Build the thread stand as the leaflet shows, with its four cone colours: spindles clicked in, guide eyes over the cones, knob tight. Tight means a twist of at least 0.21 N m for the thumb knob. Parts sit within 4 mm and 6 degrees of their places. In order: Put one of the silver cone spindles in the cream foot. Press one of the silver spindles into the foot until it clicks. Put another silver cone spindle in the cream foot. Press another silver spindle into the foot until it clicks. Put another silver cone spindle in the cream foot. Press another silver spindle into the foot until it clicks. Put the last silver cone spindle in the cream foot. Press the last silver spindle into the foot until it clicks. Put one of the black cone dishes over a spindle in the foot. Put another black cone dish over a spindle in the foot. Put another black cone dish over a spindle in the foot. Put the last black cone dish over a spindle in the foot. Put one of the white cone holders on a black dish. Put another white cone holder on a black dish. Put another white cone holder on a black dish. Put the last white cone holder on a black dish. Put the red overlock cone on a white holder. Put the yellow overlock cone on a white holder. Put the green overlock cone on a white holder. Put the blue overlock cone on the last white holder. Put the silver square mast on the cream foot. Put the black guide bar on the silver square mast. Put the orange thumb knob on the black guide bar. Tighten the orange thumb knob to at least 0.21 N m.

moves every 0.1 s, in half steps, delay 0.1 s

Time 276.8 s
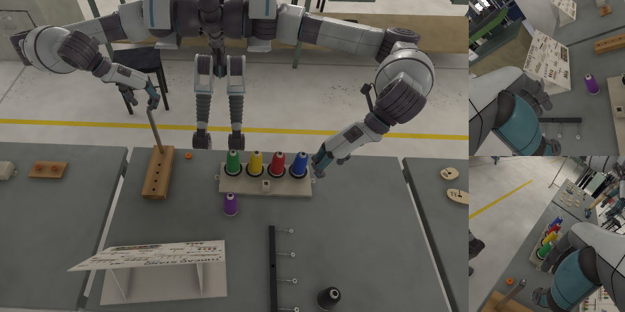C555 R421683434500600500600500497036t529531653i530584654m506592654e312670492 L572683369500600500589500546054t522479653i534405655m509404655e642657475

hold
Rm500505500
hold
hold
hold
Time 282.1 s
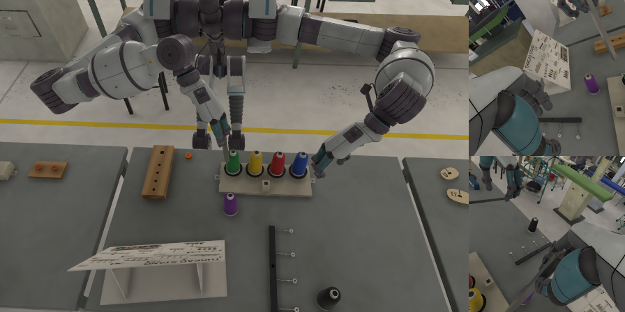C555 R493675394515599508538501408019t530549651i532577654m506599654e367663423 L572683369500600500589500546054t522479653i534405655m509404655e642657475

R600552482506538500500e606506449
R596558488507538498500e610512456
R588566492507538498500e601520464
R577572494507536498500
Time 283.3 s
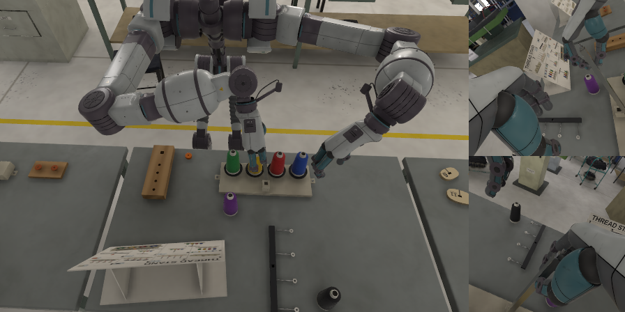C555 R521698390520597509495510401019t530549651i532577654m506599654e400671410 L572683369500600500589500546054t522479653i534405655m509404655e642657475

R502506494
R500508494
R499506496
R500508494
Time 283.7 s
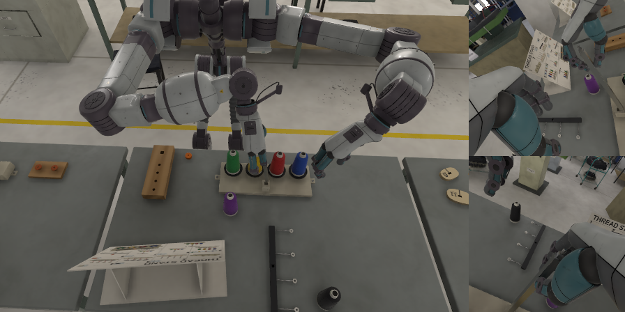C555 R521700389520598509495511401019t530549651i532577654m506599654e400672411 L572683369500600500589500546054t522479653i534405655m509404655e642657475

R502508494501502498500
R501508496
R501506498
R500506500
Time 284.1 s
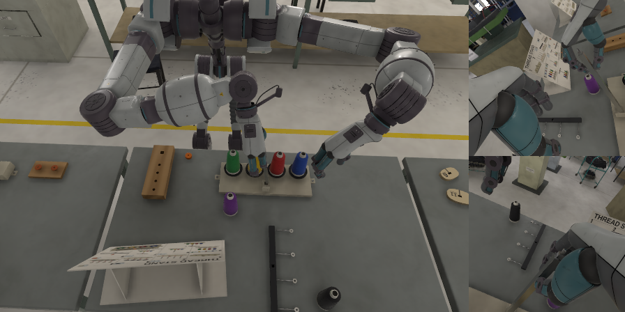C555 R521702388521597510494511401019t530549651i532577654m506599654e400673411 L572683369500600500589500546054t522479653i534405655m509404655e642657475

R499506502
R500498500
R500498500
hold
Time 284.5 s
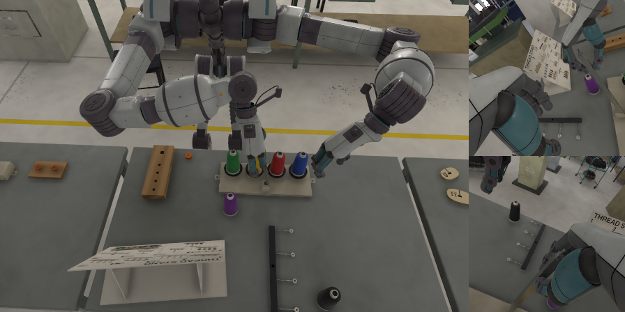C555 R521702388521597509494511401019t530549651i532577654m506599654e400673411 L572683369500600500589500546054t522479653i534405655m509404655e642657475

hold
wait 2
R497500497
R495500494
R494500494
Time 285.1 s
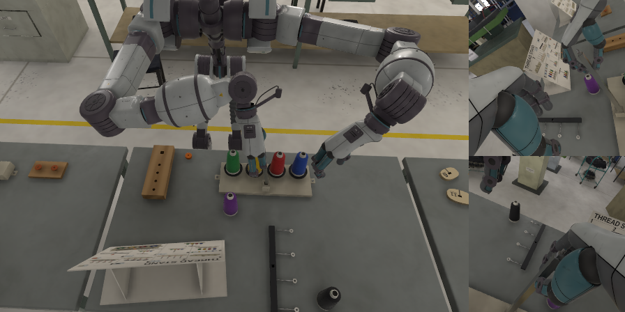C555 R521702387521597509494511401019t530549651i532577654m506599654e399673411 L572683369500600500589500546054t522479653i534405655m509404655e642657475

R494498494
R494498494
R493498496
R493500496
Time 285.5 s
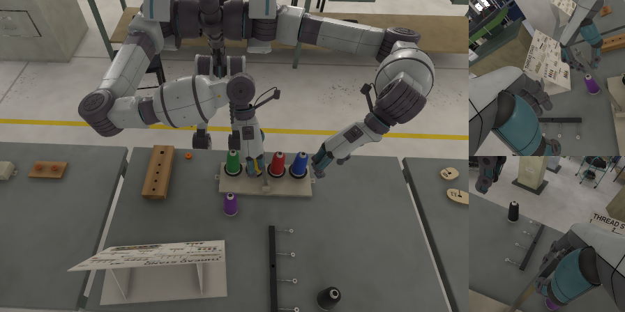C555 R520702386521597509494511401019t530549651i532577654m506599654e398673411 L572683369500600500589500546054t522479653i534405655m509404655e642657475

R494500494
hold
R498502499
R500504500
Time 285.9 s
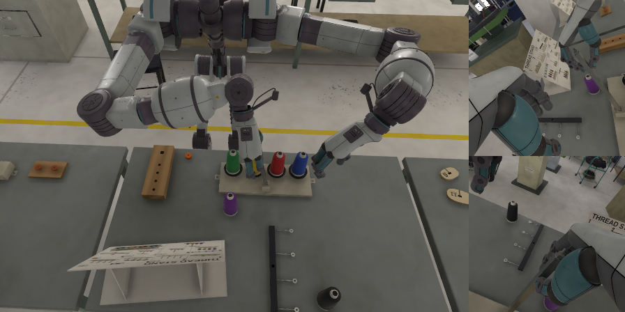C555 R519702386521597509494511401019t530549651i532577654m506599654e397674411 L572683369500600500589500546054t522479653i534405655m509404655e642657475

R503504505498500501500
R510498516493500504500
R523494528489500509500
R527494533486500510500e543468488
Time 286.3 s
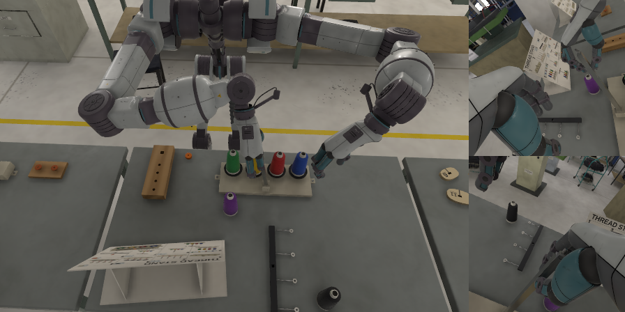C555 R521702388518598505494506400019t530549651i532577654m506599654e400672410 L572683369500600500589500546054t522479653i534405655m509404655e642657475

R532494533486498512500e541448488
R527496534486498512500e543430490
R523496534486500510500e540420493
R522498538484500510500e543418496
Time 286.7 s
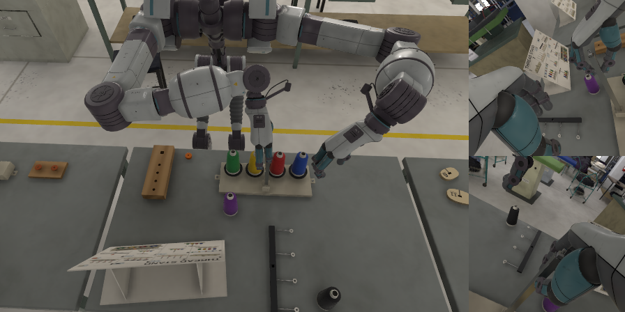C555 R526702395510599495494496400019t531549651i532577654m506599654e409659408 L572683369500600500589500546054t522479653i534405655m509404655e642657475

R525500533486500510500e547424498
Re534452500
R508500509497500503500
hold
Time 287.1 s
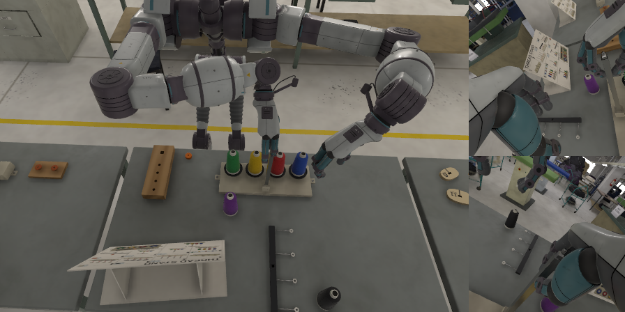C555 R530702399505599488495489401019t530549651i532577654m506599654e416649408 L572683369500600500589500546054t522479653i534405655m509404655e642657475

hold
hold
hold
R502498501
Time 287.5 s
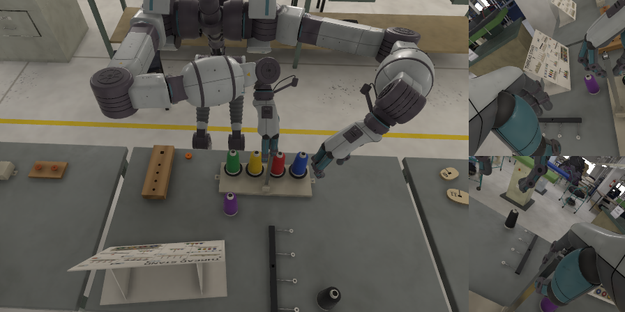C555 R529702399505599488495488401019t530549651i532577654m506599654e416649408 L572683369500600500589500546054t522479653i534405655m509404655e642657475

R502498501
hold
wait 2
R498502499
R497504497
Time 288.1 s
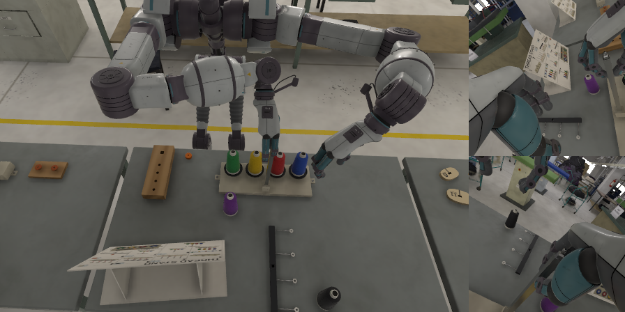C555 R530702399505599488495488401019t530549651i532577654m506599654e417649408 L572683369500600500589500546054t522479653i534405655m509404655e642657475

R497508497
R499510498
R500510500
R500510500
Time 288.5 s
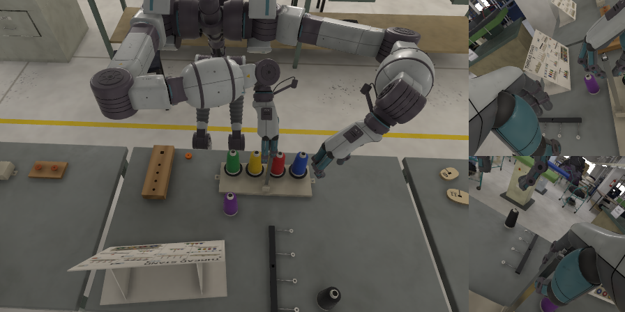C555 R529704399505599488495489401019t531549651i532577654m506599654e416650408 L572683369500600500589500546054t522479653i534405655m509404655e642657475

R500510500
R500510500
R500510500
R500510500
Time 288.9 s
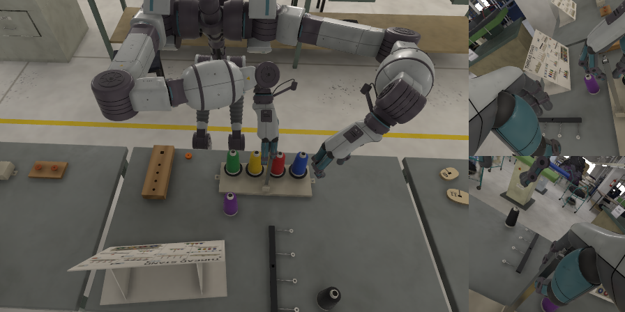C555 R529706399505599488495488401019t531549651i532577654m506599654e416652408 L572683369500600500589500546054t522479653i534405655m509404655e642657475

R500510500
R500510500
R500510500
R500510500
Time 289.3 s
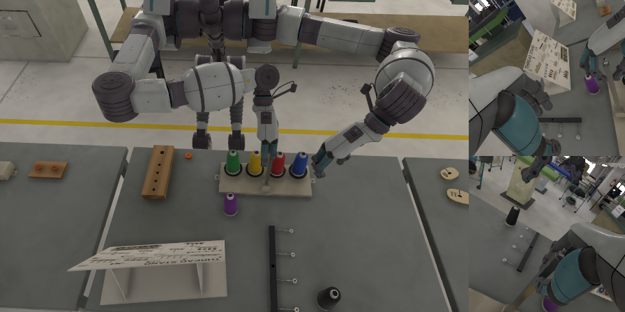C555 R529708399505599488495489401019t531549651i532577654m506599654e416653408 L572683369500600500589500546054t522479653i534405655m509404655e642657475

R500510500
R500512500
R500512500
R500498500
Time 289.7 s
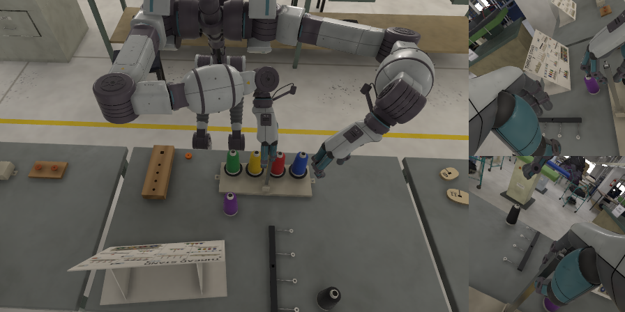C555 R529710399505599488495488401019t531549651i532577654m506599654e416654408 L572683369500600500589500546054t522479653i534405655m509404655e642657475

hold
hold
R500500500
hold
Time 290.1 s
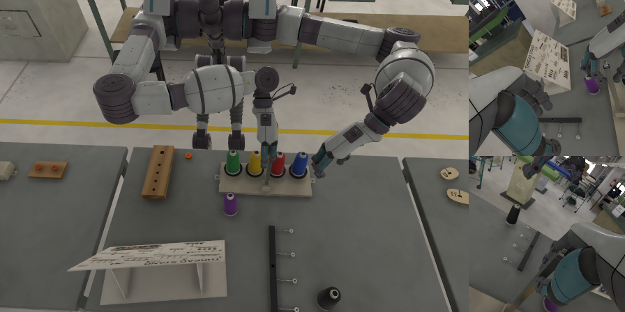C555 R529710399505599488495488401019t531549651i532578654m506599654e416654408 L572683369500600500589500546054t522479653i534405655m509404655e642657475

hold
R498500499t504516493i499487495
Rt502507497i499494498
Rt499500500i499500500
Rt499499500i499500500m500501500
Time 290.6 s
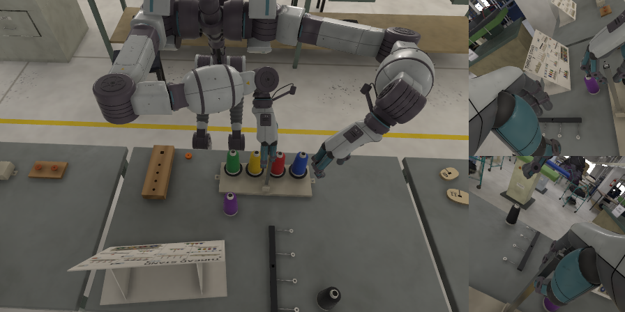C555 R529710399505599488495488401020t532549651i533578654m506599654e416655408 L572683369500600500589500546054t522479653i534405655m509404655e642657475

Ri500501500
Rt500499500m500502500
Rt500499500i500501500m500503500
Ri500501500m500501500
Rt500499500m500499500
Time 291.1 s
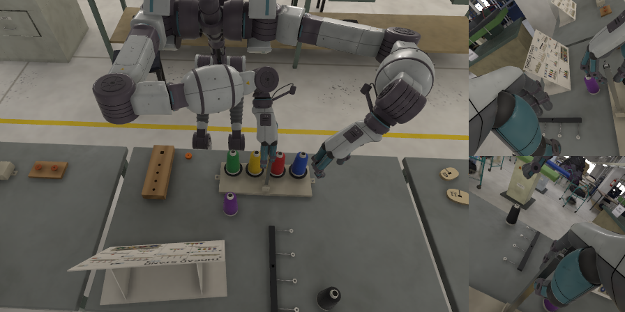C555 R529710399505599488495489401024t531546651i532580654m506602654e416655408 L572683369500600500589500546054t522479653i534405655m509404655e642657475

Rm500498500
Rt496493501i501504500m501498500
Rt494487501i501505500m502498500
Rt493487501m502498500
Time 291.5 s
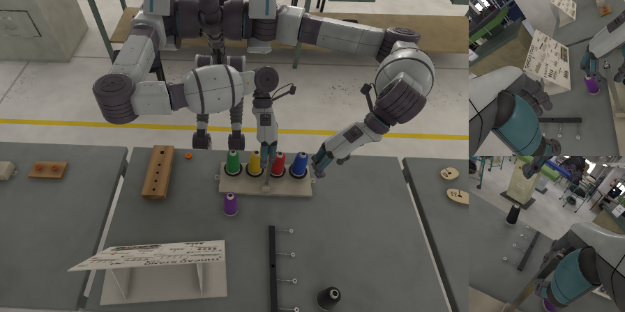C555 R529710399505599488495489401028t529543652i533583654m507600654e416655408 L572683369500600500589500546054t522479653i534405655m509404655e642657475

Rt495490501i501502501m502497500
Rt497495501
Rm501497500
Rt499499500m500497500
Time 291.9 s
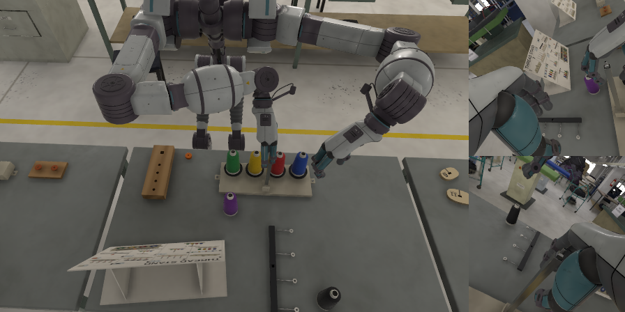C555 R529710399505599488495489401041t523530653i534586655m509597654e416655408 L572683369500600500589500546054t522479653i534405655m509404655e642657475

Rm500497500
Rm500497500
hold
Rt499500500m500497500
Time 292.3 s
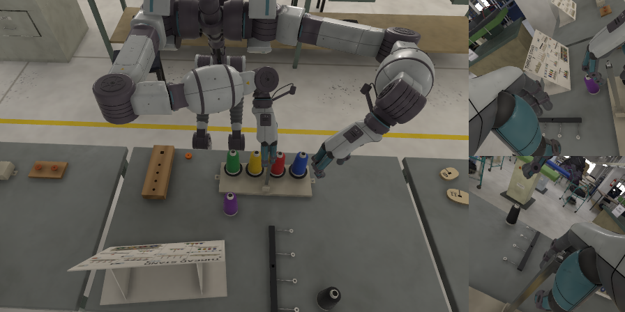C555 R529710399505599488495489401039t522530653i534586655m509593654e416655408 L572683369500600500589500546054t522479653i534405655m509404655e642657475

R500496500
R500480500m500497500
R500460500m500497500
R500438500m500497500e495460503
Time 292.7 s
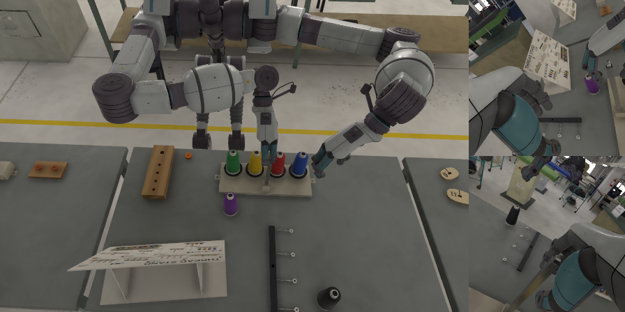C555 R529706399505599488495488401037t521530653i534586655m509589654e416653408 L572683369500600500589500546054t522479653i534405655m509404655e642657475

R500424500m500497500e493422508
R501412498e496406513 Le501500502
R494418498502498501500e490426514
R469464493507492504500e460478509
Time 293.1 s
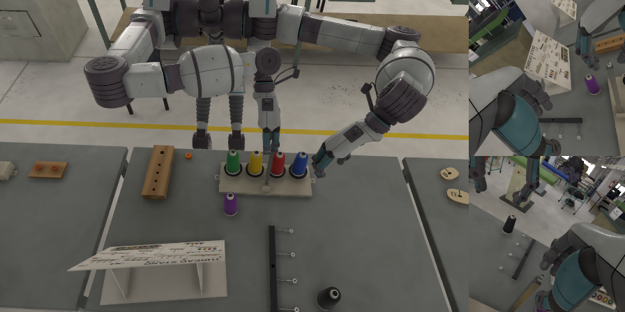C555 R528690399505599489496489401036t521530653i534586655m509586654e415638410 L572683369500600500589500546054t522479653i534405655m509404655e642657475

R447504482511484505500e429508507
R436552483513482506500e419534504
R441568488511482504500e427544507
R457564497511484504500e444542506
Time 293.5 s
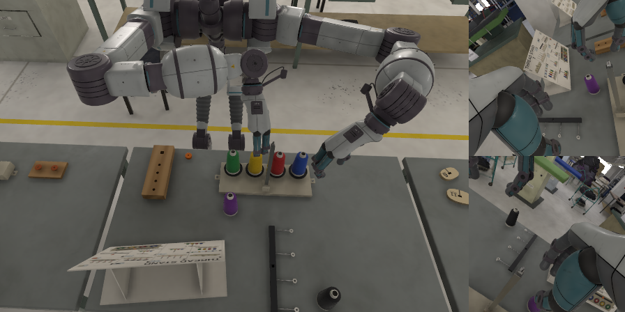C555 R517696396502600497508497400036t521530653i534586655m509586654e400642411 L571683369500600500589500546054t522479653i534405655m509404655e642657475

R471546499508488502500
R487526502
R496508501
hold
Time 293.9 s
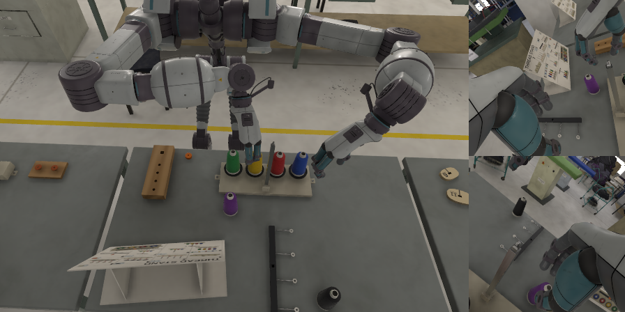C555 R513702397501600500513500401036t521530653i534586655m509586654e395646412 L572683369500600500589500546054t522479653i534405655m509404655e642657475

hold
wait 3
R499500498
hold
hold
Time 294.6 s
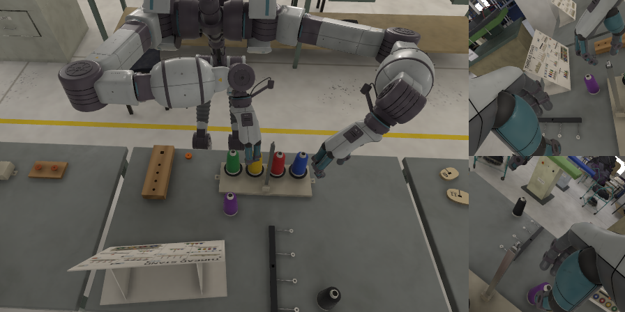C555 R513702396501600500513500401036t521530653i534586655m509586654e394647412 L572683369500600500589500546054t522479653i534405655m509404655e642657475

hold
R502494501e503522497 L500492500e499508498
R501478502e506554495 L500476500e494516492
R500460500499500502500e509566499 L500460500498500499500e491514487
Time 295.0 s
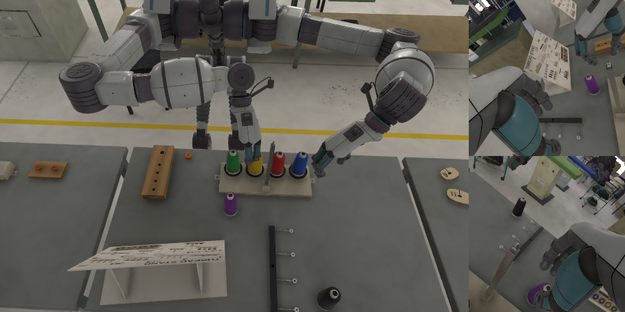C555 R513701397501600500513500401036t521530653i534586655m509586654e395652412 L572681369500600500589500546054t522479653i534405655m509404655e642659474

R500446500e513554504 L500446500e488506486
R499442502e519548508 L499442502e484502483
R501446502e517534512 L499444502500500500500e484496485
R502452501e518526516 L499450502e483492486
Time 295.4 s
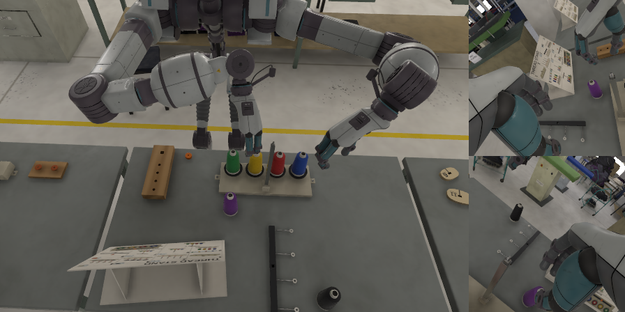C555 R513688396500600500513500401036t521530653i534586655m509586654e398661413 L572668369500600498589501546054t522479653i534405655m509404655e639659471

R502460501e519528520 L500458500e481492486
R502472501e519536527 L501472498e479496487
R500492500502500501500e520552529 L499494498502500499500e478510489
R501506498e517552520 L501506498e485518489
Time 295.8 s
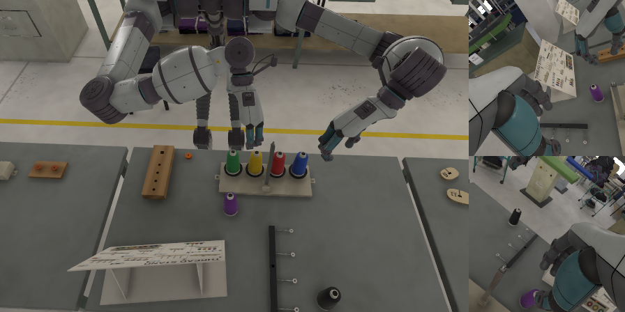C555 R513681396500600500513500401036t521530653i534586655m509586654e402668419 L572662369500600499589501546054t522479653i534405655m509404655e635658469

Re508534507 L499510498502500499500
L501500498
hold
L499496502500500500500
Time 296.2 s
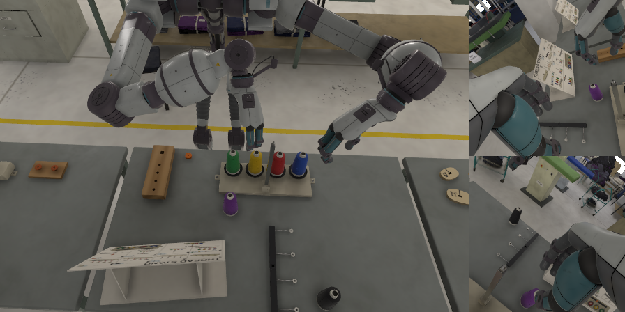C555 R513683396500600501513501401036t521530653i534586655m509586654e404672419 L572663369500600500589500546054t522479653i534405655m509404655e634660468

R491492503500496500500e484486499
R475478501500490500500e454460499
R448466499500484500500e415428503
R423460499501478498500e386426517
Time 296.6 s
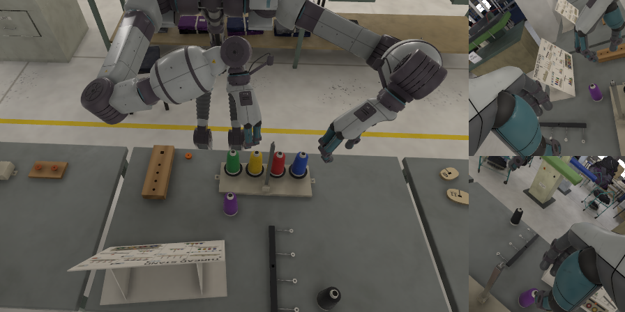C555 R508679396499600500519500402036t521530653i534586655m509586654e395664420 L572663369500600500589500546054t522479653i534405655m509404655e634660468

R405458502501472498500e375452533
R396460504501470498500e375480545
R394464505501470498500e379494555
R395468508501470498500e382496564
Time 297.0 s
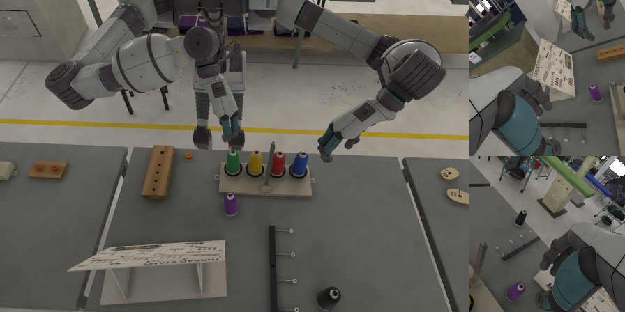C555 R488671398500600499539499408036t521530653i534586655m509586654e370658428 L572663369500600500589500546054t522479653i534405655m509404655e634661468

R395472516502470499500
R394476524502470499500e397512575
R396484533502470499500e402520581
R397490542502470501500
